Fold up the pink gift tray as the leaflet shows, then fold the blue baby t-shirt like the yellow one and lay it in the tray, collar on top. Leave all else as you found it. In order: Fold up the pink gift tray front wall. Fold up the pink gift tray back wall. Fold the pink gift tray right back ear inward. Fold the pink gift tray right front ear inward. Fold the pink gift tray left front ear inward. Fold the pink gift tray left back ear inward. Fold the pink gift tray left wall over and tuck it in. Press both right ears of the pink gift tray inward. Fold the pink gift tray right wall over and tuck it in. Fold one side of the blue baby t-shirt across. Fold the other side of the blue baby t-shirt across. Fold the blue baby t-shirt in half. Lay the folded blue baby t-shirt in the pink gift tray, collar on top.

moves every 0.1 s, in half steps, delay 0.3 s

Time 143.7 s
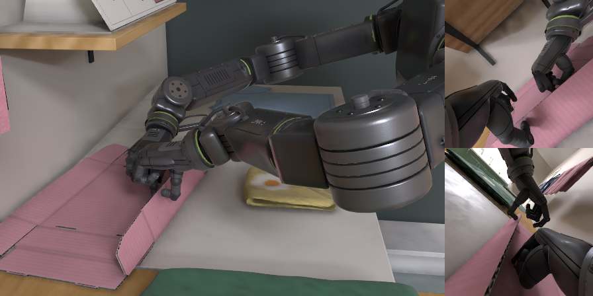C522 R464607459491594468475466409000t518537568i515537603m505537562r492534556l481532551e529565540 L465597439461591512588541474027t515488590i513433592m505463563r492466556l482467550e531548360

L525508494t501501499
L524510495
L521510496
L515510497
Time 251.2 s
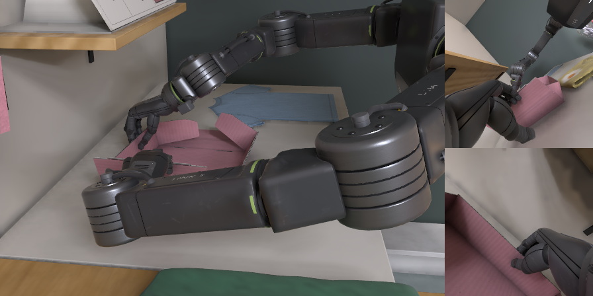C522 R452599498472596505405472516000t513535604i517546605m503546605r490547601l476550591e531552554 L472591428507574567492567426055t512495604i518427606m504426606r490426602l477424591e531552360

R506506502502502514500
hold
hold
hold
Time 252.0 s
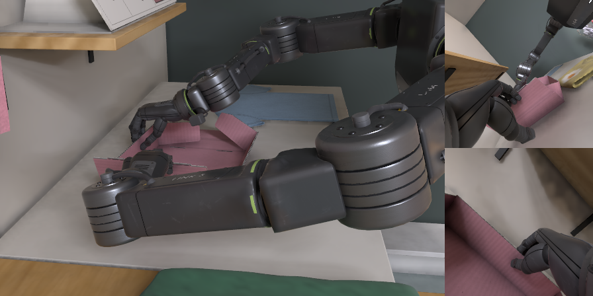C522 R453599497459591507411458516000t513535605i517546605m503546605r490547601l476551591e532555555 L472591428507574567492567426055t512495604i518427606m504426606r490426602l477424591e531552360

L503486532503506500500
L506486532504506501500
L506488532504506501500
L506490532506506499500m500500499
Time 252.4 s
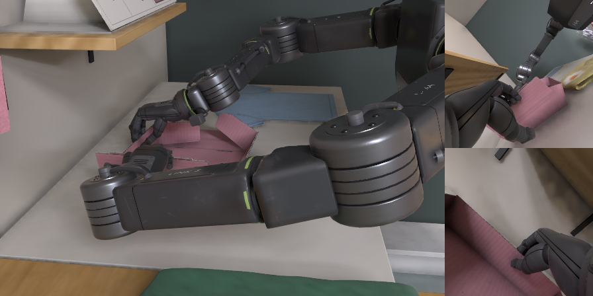C522 R453599497459591507411458516000t512534605i517546605m503546605r490547601l476551591e532555555 L472589432509573568490568428055t512495604i518427606m504427606r490426602l477424591e529553362

L507490533504506498500
L506492535504506498500
L506492535506504499500
L506494535504504501500i500499500
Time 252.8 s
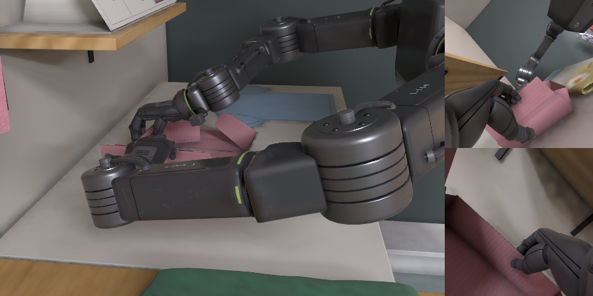C522 R453599497459591507411458516000t512534605i517546605m503546605r490547601l476551591e532555555 L473588437512571569488570430055t512495604i518427605m504427605r490426602l477424591e528553364

L508494536503504500500
L508498536i500498500
L508500536500502500500
L509502534500502500500
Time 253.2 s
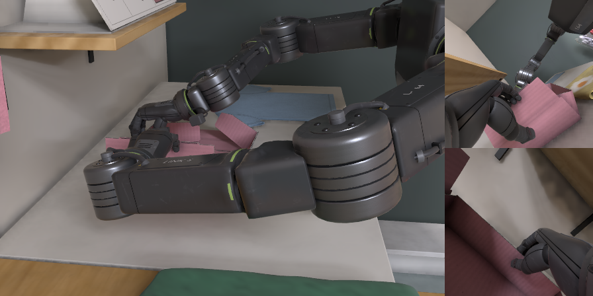C522 R453599497459591507411458516000t512534605i517546605m503546605r490547601l476551591e532555555 L474587442514570570486572432055t512495604i518428606m504427605r490426602l477424591e526554366

L509502534500502500500
L509506534i500498499
L507510533499502502500
L509512532496500502500i500496499
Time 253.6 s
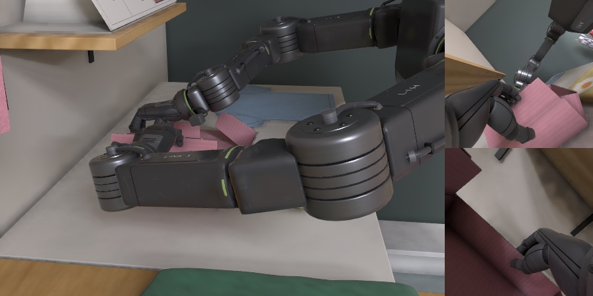C522 R453599497459591507411458516000t512534605i517546605m503546605r490547601l476551591e532555555 L475587448515570570486572432055t512495604i518428606m504427605r490426602l477424591e524554367

L507514528493500502500i500496500
L507510520i500496500m500499501
L503506512
hold
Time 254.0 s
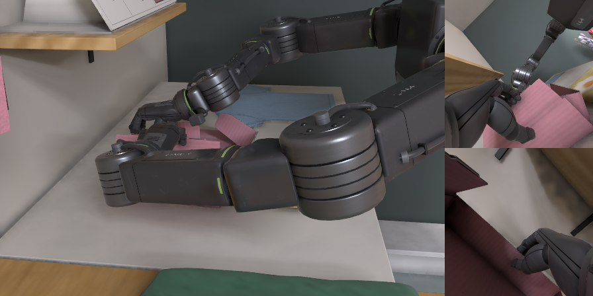C522 R453599497459591507411458516000t512534605i517546605m503546605r490547601l476551591e532555555 L476589453515571569485571431055t512495604i518426605m504427605r490426602l477424591e523555369

Li500501501
Li500502501m499497501
hold
Rt502514495m500496499r500499500 L502502504494500501500i500502500
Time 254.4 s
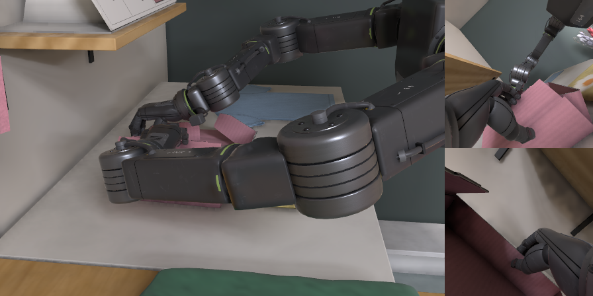C522 R453599497459591507411458516000t512534605i517546605m503546605r490547601l476551591e532555555 L476589454514571569485570430056t512495604i518424605m504428605r490426602l477424591e523555370

L502506507489500502500m499496501
L501508508485500503500
L503510510482500504500
L503510510483500502500
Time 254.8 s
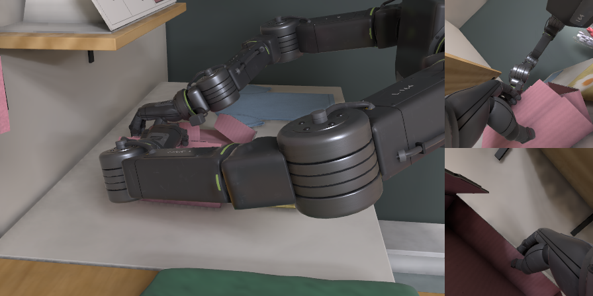C522 R453599497459591507411458516000t512534605i517546605m503546605r489548602l476551591e532555555 L476590454514573567484569429055t512495604i518426606m503427605r490426602l477424591e523554370

L503512510483500502500m500498500
L503512510485500503500
L503512510485500503500m500499500
L503512510485500503500
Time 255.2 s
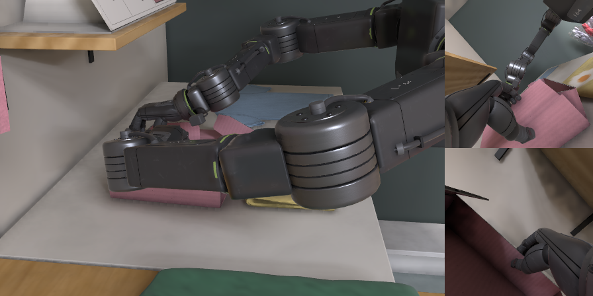C522 R453599497459591507411458516000t512534605i517546605m503546605r489548602l476551591e532555555 L476591455513579560483562423056t512495604i518427605m503425606r490426602l477424591e522552370

L503512510485500503500m500501501
L502514507485500503500
L502514507485500503500
L502512504488500503500m500502500
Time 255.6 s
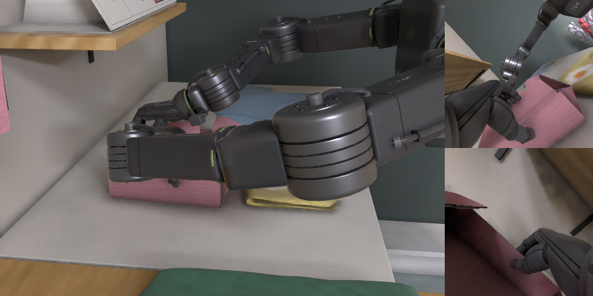C522 R453599497459591507411458516000t512534605i517546605m503546605r489548602l476551591e532555555 L477594456511584553482554418057t512495604i518427605m503424605r490426602l477424591e521550371

hold
Lm500503500
hold
Lm501504500
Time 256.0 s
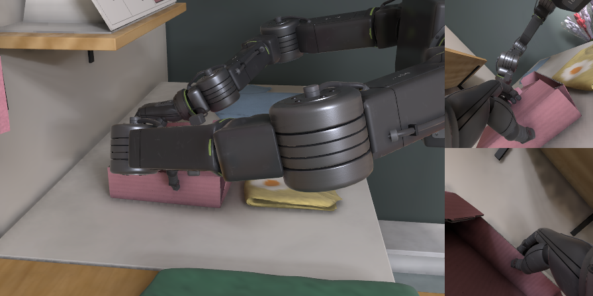C522 R453599497459591507411458516000t512534605i517546605m503546605r489548602l476551591e532555555 L477595456510587548481549415057t512495604i518426605m503424605r490426602l477424591e521549371

hold
L500504503497500500500t500497500i500502500r500503500l500503500
Rt502513495i500490496m501495498r500498499l499498500 L502506501493500502500t500495500i500505500m500509500r500505500l500506500
L500508500488500503500m500512500r500505500
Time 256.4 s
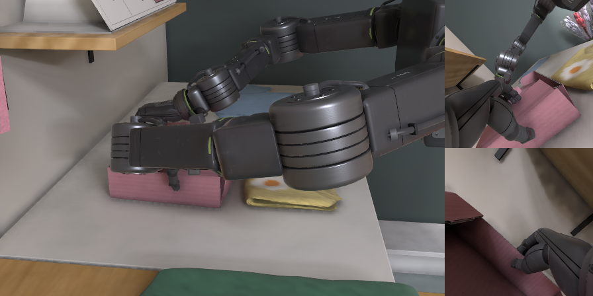C522 R453599497459591507411458516000t512534605i517546605m503546605r489548602l476551591e532555555 L477595456510587548481549415057t512495604i518426605m503424605r490426602l477424591e521549372

L501510498485500503500t500495500i500505500m500511500r500505500l500505500
Rl500497499 L500510497483500502500t500496500i500505500m500505500r500505500l500504500
L500510497482500504500t500501500i500505500m500506499
L500510497482500504500t500494500i500503500m500503499
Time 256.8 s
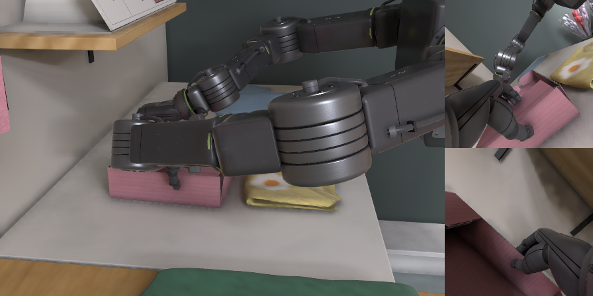C522 R453599498459591507411458516000t513534605i518546605m504546605r489547601l476551592e532555555 L477596456509590543481544412048t513490604i518431605m503428606r490432602l477431592e520547372

Ri499492497m500496498 L500510497482500504500t501493499
L500510497482500504500i500503500
L500512500482500504500
L502514501482500504500t500497500r500501500
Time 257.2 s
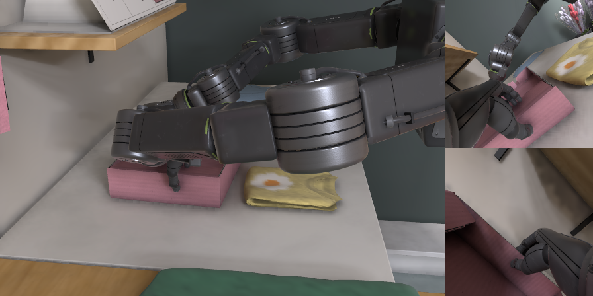C522 R453599498459591507411458516000t513534605i518546605m504545605r489547601l476550591e532555555 L477597455507594534480535409044t513486604i518430605m503428605r490434602l477433592e519545373

Lt500495500i500507500m500506500l500502500
Rt501514495l501497500 L502516501489500502500t500494500i500508500
Lt500493499i500509500m500507500
Lt500491498i500510499m500508499
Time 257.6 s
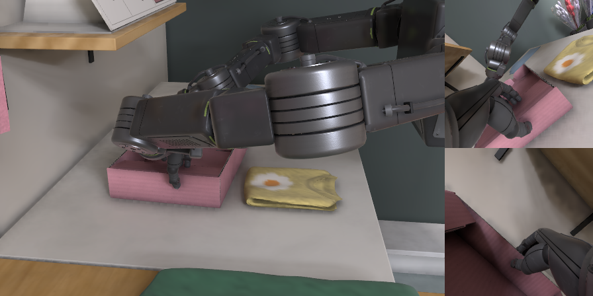C522 R454599497459591507411458516000t513534605i518546605m503546605r489547601l476550591e532555555 L477597455505596529479529407044t513484604i517429605m503427605r490433602l477434592e519542374

Lt501490498r500502500
Lt501489498i500511499
R499504502t500507498i500495499m500498499r500499500l501498500 L500518500t501488498i500512500m501509500l500501500
R499500502t500500499i500499500m500499500r500499500l500501500 Lt501486497i500512499r500502500
R499498502t500499500i500501500m500501500r500501500 Lt501485497i500513499
Rt500498500i500501499m500502500r500502500l500502500 Lt501484496i500514499m500510499
Rt500498500i500502500m500503500r500503500l500502500 Lt501483496r500503500
Rt500497500i500503500m500503500r500503500l500502500 Lt501482496i499515499m500511499
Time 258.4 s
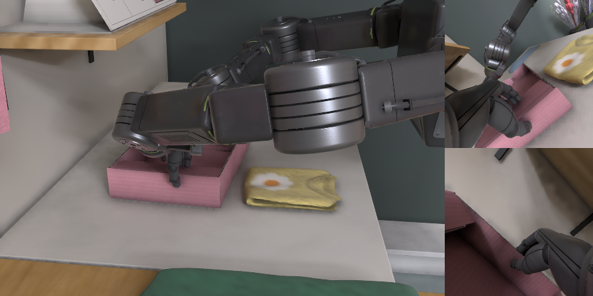C522 R454599498459591507411458516001t513533605i518547606m503546606r489547602l476551592e532555555 L476597455505596528479528406042t513484604i518430605m503427605r490434602l476436591e518541374

R499488502t500491500i500509500m500508500r500509500l500506500 Lt501481495i499516498
R499472502t500488500i499513500m500511500r500509500l500511499 Lt501479495
R499460502500498500500i500509500r500510500l501511499 Lt501478494i500517498m500512499
R499462502500494500500r500504500l501505500 Lt502477494i500518498
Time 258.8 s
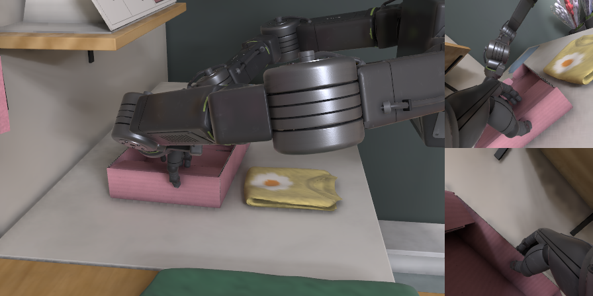C522 R453598498459591507411458516009t512529605i518551606m503551606r489552602l476554592e532555555 L477597455505596528479528406042t513483604i518430605m503427605r490434602l476436592e518541374

R503470502500486500500l501500500e505476516 Lt502476493i500519498m500513499r500504500
R511480506501480498500 Lt502475492i500519497m500513498
R519486512501472498500
R529490515500468497500
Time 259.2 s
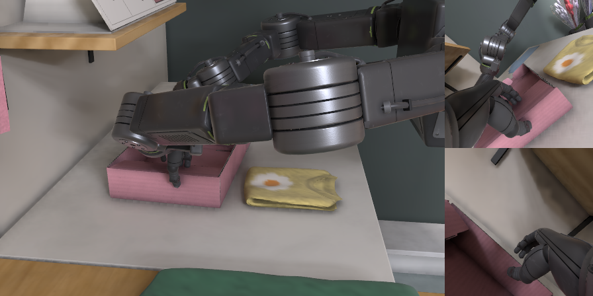C522 R453592498458591506410458514028t512519605i518560606m503560606r489560602l477563592e533552556 L476597455505596528479528406042t513483604i518430605m503427605r490434602l476436592e518541374

R537492518500466497500 Lt502477493
R544492521500464497500 Li499518498
R550494523500464497500 Lt501479494i499517498m500512499
R556494525500462497500 Lt501480495m500511499
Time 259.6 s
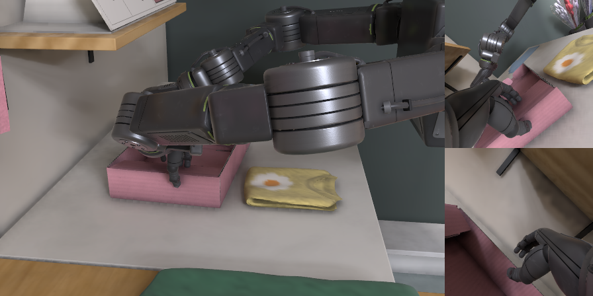C522 R457590499459591501409459500028t512519605i518560606m503560606r489560602l477562591e537549564 L476597455505596528479528406041t513483604i518430605m503428605r490434602l476436592e518541374

R558496526500462497500 Lt501481495i500516498
R557498528501460496500e558472556 Lr500503499
R554500528501460496500 Lt501482495e495498506
R554500528501460496500 Li500515498
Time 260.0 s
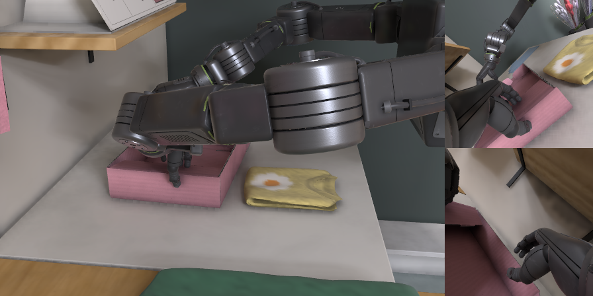C522 R466589503461592491411460479028t512519605i518560606m503560606r489560602l477562591e546547574 L477597455505596528479528406042t513483604i517430605m503428605r489434602l476436592e518541374

R557500531502460494500
R559502532502460494500
R559502535502460494500 Lt501480495i500516498
R557500534502460494500
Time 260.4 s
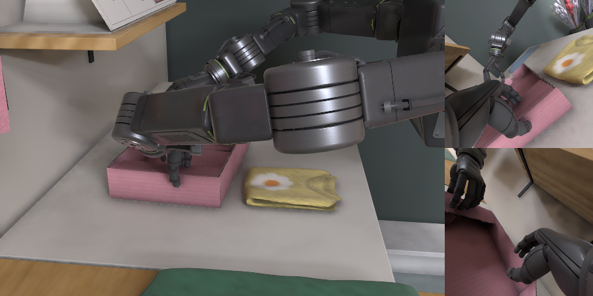C522 R476589507466593484417462458028t512519605i518560606m503560606r489560602l477562591e555542582 L477597455505596528479528406042t513484604i518430605m503428605r489435602l476436592e518541374

R555500530502462494500
R544500531504468495500e528424503
R537500531502472497500e530462507
R531500529502472497500
